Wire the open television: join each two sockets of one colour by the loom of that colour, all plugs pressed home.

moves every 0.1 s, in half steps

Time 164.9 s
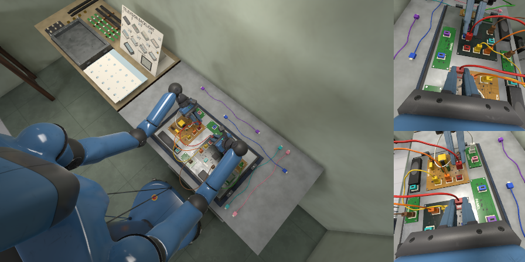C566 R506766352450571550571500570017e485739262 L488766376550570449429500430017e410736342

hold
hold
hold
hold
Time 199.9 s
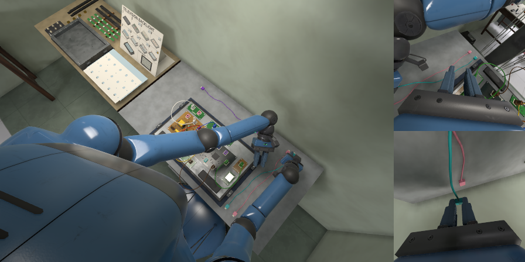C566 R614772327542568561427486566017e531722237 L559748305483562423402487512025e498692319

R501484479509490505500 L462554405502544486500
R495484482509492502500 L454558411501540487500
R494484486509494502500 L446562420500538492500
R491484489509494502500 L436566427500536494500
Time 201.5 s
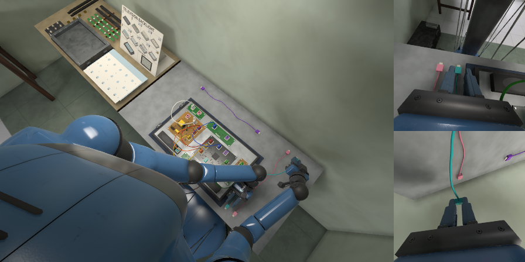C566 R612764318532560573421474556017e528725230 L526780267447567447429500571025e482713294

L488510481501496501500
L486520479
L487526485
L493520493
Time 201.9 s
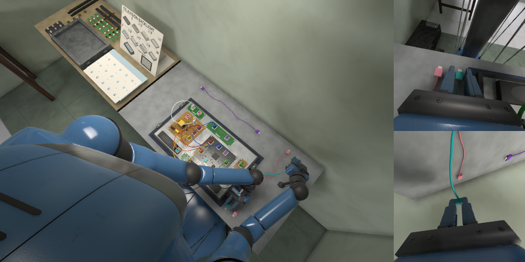C566 R612764318532560573421474556017e528725230 L523785263448567447428499570025e480714292

L499512499
L501504499
L501502499
L506506503
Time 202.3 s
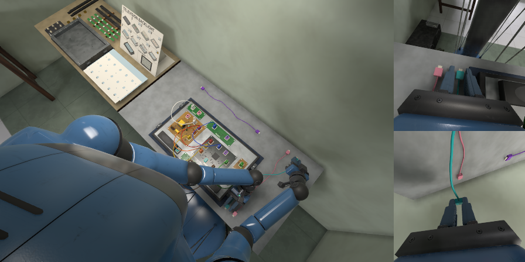C566 R612764318532560573421474556017e528725230 L523786263448567447428500570025e481713292

L507510507
L506508505
L501506501
hold
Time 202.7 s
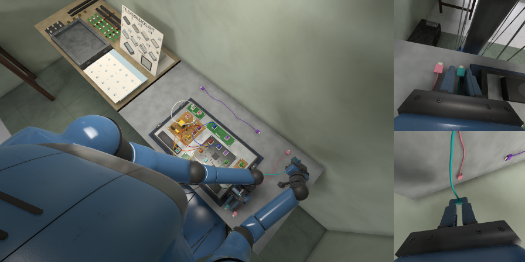C566 R612764318532560573421474556017e528725230 L524787263448567447428500570025e484711293

hold
L500502500500500500475
hold
hold
hold
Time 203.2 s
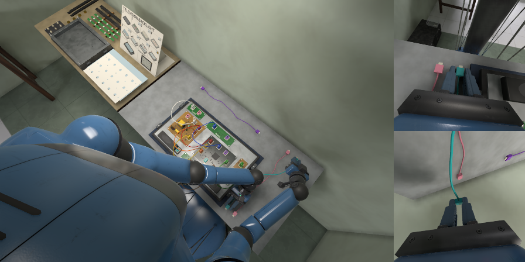C566 R612764318532560573421474556017e528725230 L524787263448567447428500570018e484711293

hold
hold
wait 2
R515504487502506504500 L500490506
R531506469500512508500 L506478511501500499500
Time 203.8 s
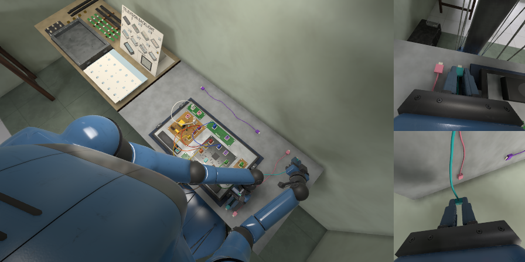C566 R612764318532560573422474556017e528725230 L524787263448567447428500570017e484711293

R546506450501518514500 L516464515501502496500
R558506437501526520500 L525456517501506493500
R565502427502530524500 L542454520504512484500
R569492419504532525500 L560454520507518474500
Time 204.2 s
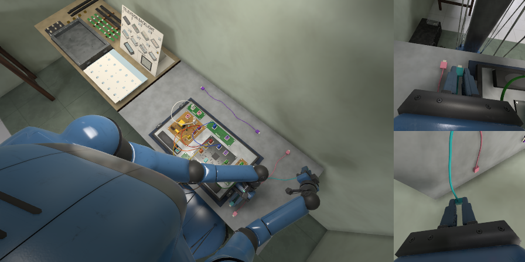C566 R625765304536564568439462569017e533724228 L530778268451571450432504573017e483712293

R563484417504530525500 L568454527509522467500
R556478419504530525500 L568456536508524461500
R547474426507528525500 L558460546510524460500
R536472432507526525500 L549460556510524460500
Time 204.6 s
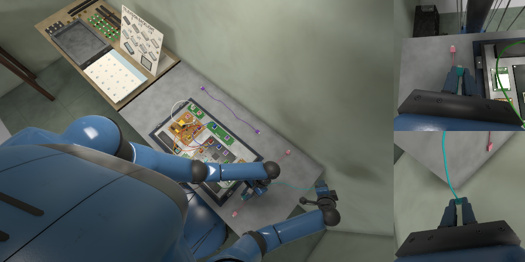C566 R638761286538569562464449578017e539722226 L545768275465586463448515584017e486710294

R522470435505524527500 L539458564508526459500
R510470442505522527500 L532456568508526459500
R497468448507520528500 L527454571510526460500
R484464453507520531500 L521450571511526461500
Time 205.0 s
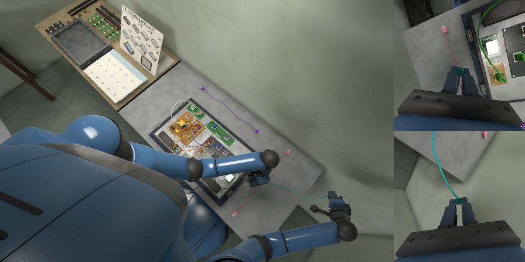C566 R640755273533573559490440579017e543721222 L553759290488596474472522593017e481713297

R467462459508518532500 L514444573513528463500
R455460466510516534500 L507444575516528465500
R448462477510512534500 L497452571516524471500
R450464484508508529500 L490464564515522478500
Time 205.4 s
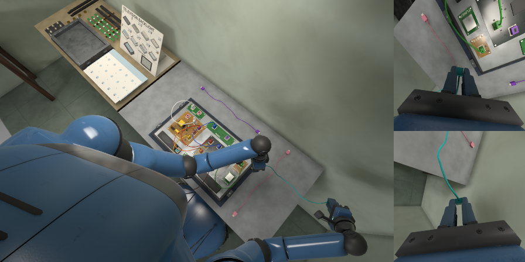C566 R632746265522576561515435575017e542721220 L554747306510598484497516599017e475716300

R459474489507506522500 L489472550512518484500
R469482493505504515500 L491480536508512488500
R483490495503502508500 L495490517
L497498506501502499500
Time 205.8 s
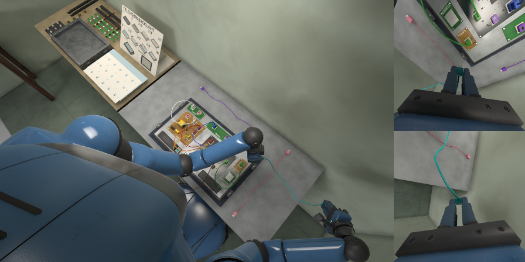C566 R625742263515576563526435572017e540722219 L553742315517598489508510599017e472718302

hold
R501500501
hold
hold
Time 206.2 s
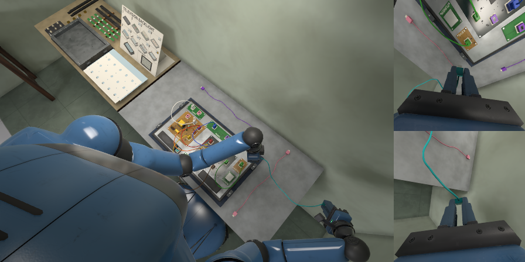C566 R625742263515576564526435571017e540722219 L553743315517598489508509599017e472718302

hold
B500504500
B500513500
B500526499
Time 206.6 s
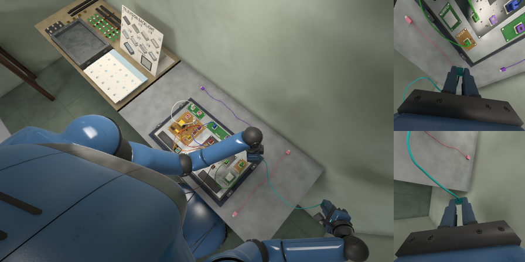C566 R624742264515576564526435571017e539722220 L552743316517598490508509599017e470718304

B500538499
B500547499
B500554500
B500558500
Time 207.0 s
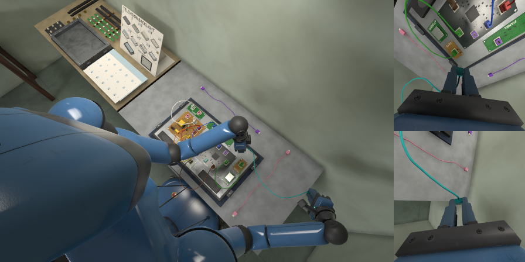C566 R609742278515576564526435571017e525722234 L537743330517598489509509599017e457718317

B501560499
B501558499
B500554499
B500548499
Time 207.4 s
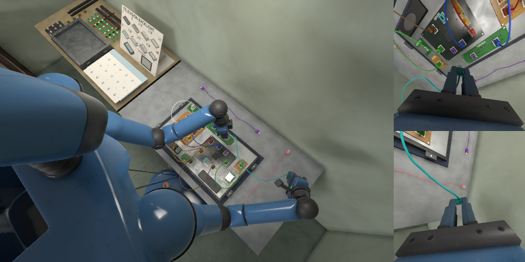C566 R591742297515576563526435571017e506722252 L519743348517598489509510599017e439718336

B500540499
B500529500
B500518500
hold
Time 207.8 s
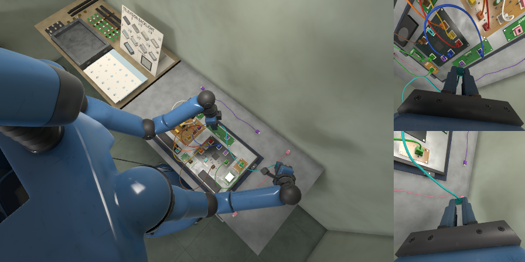C566 R581741307516576563526435571017e497722262 L509742359518598489509510599017e429718346

hold
L505500494501500501500
hold
hold
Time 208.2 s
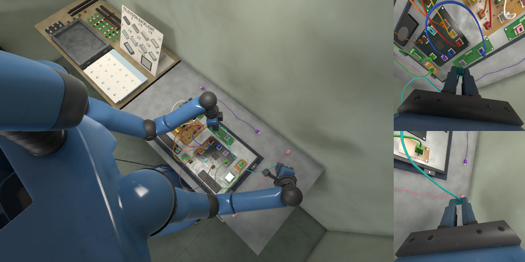C566 R582742305515576564527435571017e497722261 L511743357517598490509509599017e429718345

hold
hold
hold
hold
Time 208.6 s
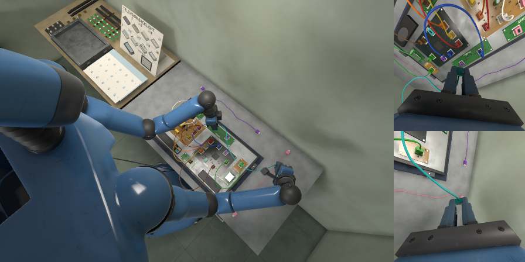C566 R581742307516576563526435571017e497722262 L509743358517598489509509599017e429718346

hold
hold
hold
R475498509503500508500 L489498506503506497500
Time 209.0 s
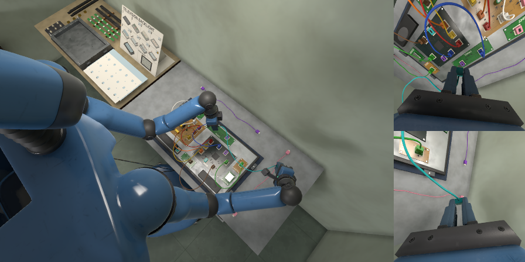C566 R582742306515576563527435571017e497722262 L510743358517598489509509599017e429718346

R448498518506498517500 L479498511507512495500
R423496524508498524500 L469498513512518492500
R403496528510496531500 L460496514515524492500
R389496531511494538500 L450496513517528491500
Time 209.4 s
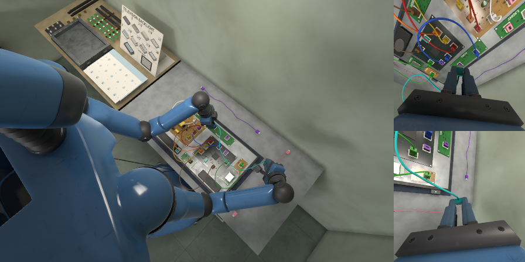C566 R566741311502573568537436568017e490724262 L504742360521598495523500597017e422721345

R381498534510494539500 L442498509517530491500
R377500533507496539500 L434502504514530494500
R377504527506494541500 L422504499513530495500
R381508523503494541500 L408508488513532495500
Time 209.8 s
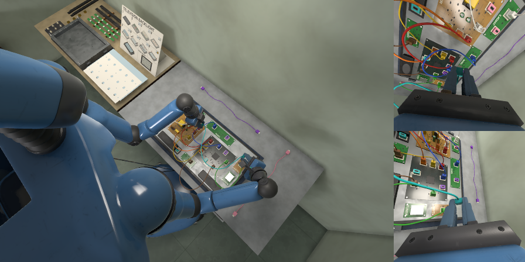C566 R540742318478566572552446566017e478727261 L489742362526596500544488589017e407726341

R387512519500496538500 L396514477510530495500
R403516511497496530500 L393522469504526496500
R422520504495496523500 L394528462501522496500
R435524500491498519500 L395528457497520494500
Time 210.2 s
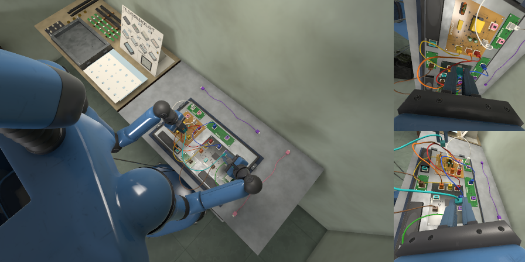C566 R519745321462561570561460568017e466728259 L466747355530595499561482577017e381728333

R439526495488500519500 L401526457491520492500
R443528494485502513500 L425530458480522487500
R447530492482506508500 L452534461468522479500
R461530492480508506500 L486530471462516470500
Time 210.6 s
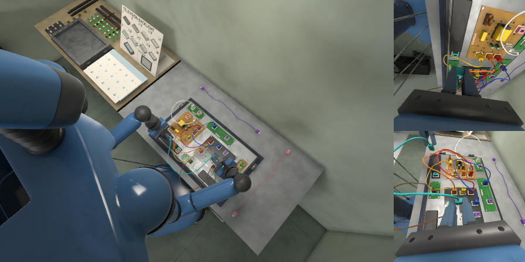C566 R506751320457564564566475570017e457728256 L448753346539590479571485569017e360722318

R477530498479506505500 L517524475466510466500
R503534517479500508500 L547528459478508477500
R521538533479496514500 L559538443487506493500
R503540530482500513500 L538540467486502506500
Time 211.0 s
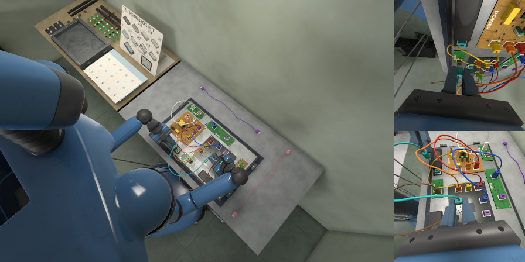C566 R505759323452570553568491573017e461728257 L456760337550577461573486567017e360722317

R475538515488504510500 L507536507483496512500
R463528501493504507500 L488524527483494509500
R467518494497504503500 L480512528487496505500
R481508494 L487504518493498502500
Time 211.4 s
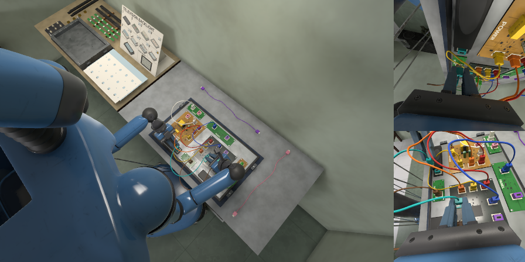C566 R500765325449570550570500571017e459728256 L456766340547575454571498570017e366724317

R494502497
hold
hold
hold
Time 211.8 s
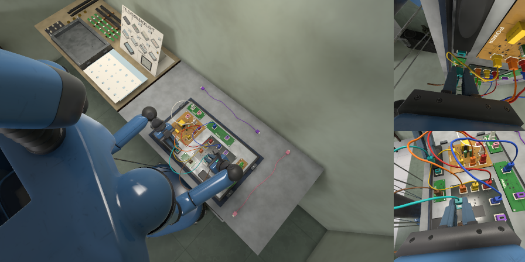C566 R498766325450570550571500571017e458728255 L455766341547574452571500570017e367724317

hold
hold
hold
hold
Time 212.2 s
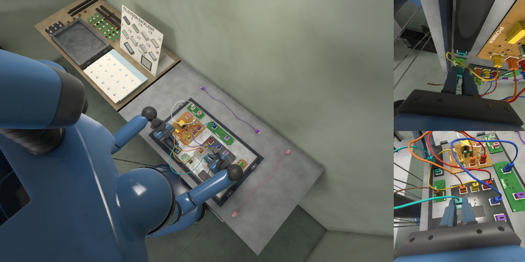C566 R498766325450570550571499571017e458728255 L455766341547574453571500570017e367724317

R500500503 L499500501
hold
hold
hold
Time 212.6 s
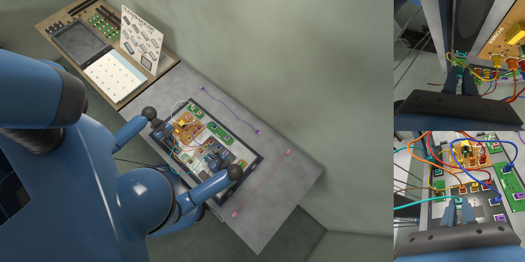C566 R498766325450570550571500571017e458728255 L455766342547574452571500570017e367724317

hold
hold
R494516495499500501500 L510502493501498501500
R491530489 L516508485
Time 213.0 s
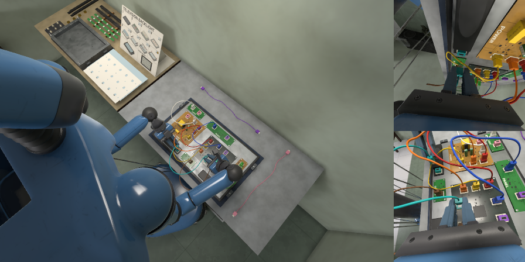C566 R497769324449570550571501571017e458728255 L456767340547575453571500571017e367724318

R494522492499502499500 L511516488
L503524497
L500528500
L499526501
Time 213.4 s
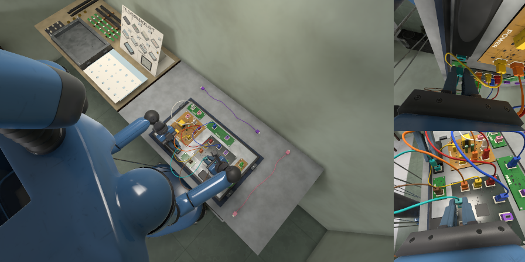C566 R497770323451571550571500570017e456728254 L457772339547575453571500571017e366724319

L496516504
L492504506
L489500506
R499502499 L490500507
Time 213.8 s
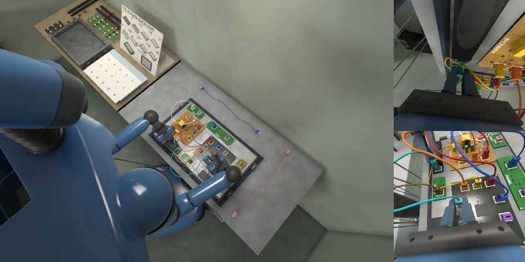C566 R497770323451571550571500570017e456728254 L455773341547575453570500571017e366724318

R500512500 L495502506
R500522500 L497502503
R500520500 L500504500
R500514500 L500506500
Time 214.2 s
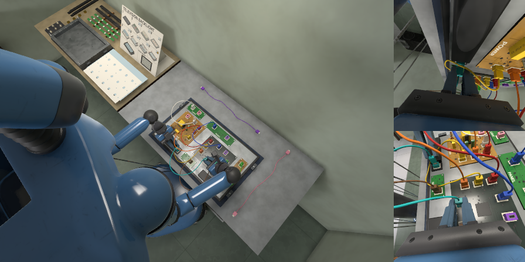C566 R497774323450571550571500570017e457728254 L455774341547575453570500571017e367724317

R500510500 L500506500
R500508500 L500508500
R500508500
hold
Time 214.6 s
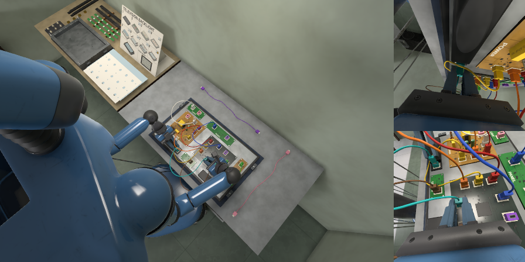C566 R497775323450570551571500570017e457728255 L455775341548574453570499571017e367724317

hold
R500512500 L500512500
R500518500 L500516500
R499522501 L501522499
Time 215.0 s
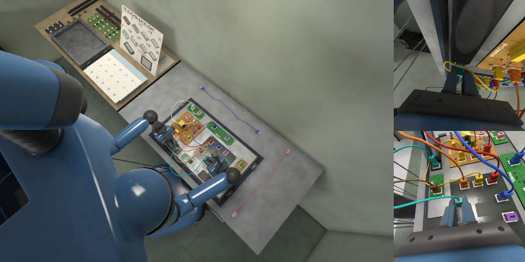C566 R497775323450570551571499570017e457728255 L455775342548574453570499571017e367724317

R497526500 L501526499
R497528500 L501524499
R497528500 L501526499
R497526500
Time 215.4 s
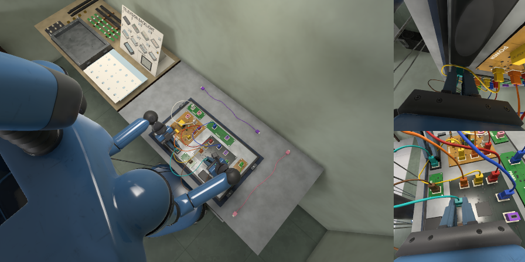C566 R497776324450569552571499570017e457728255 L455776341549573453571499571017e367724317

hold
R497522500 L501522499
R497518500 L501518499
R499514499 L501514499
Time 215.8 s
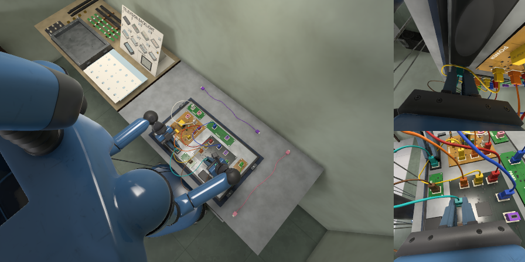C566 R497776324450569552571499570017e457728255 L455776341549573453570499571017e367724317

R499512499 L500512500503500506500
R499510499 L500510500
hold
hold
R499506499 L500506500
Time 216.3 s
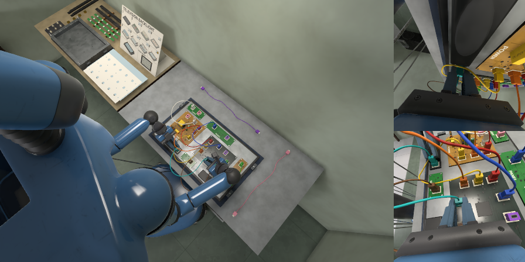C566 R497776324450570551571499570017e457728255 L455776341548574453571499571017e367724317

R499502499496500499510 L499502499502500504510
R499502499497500500508 L499502499500500503508
hold
L499502499501500501500
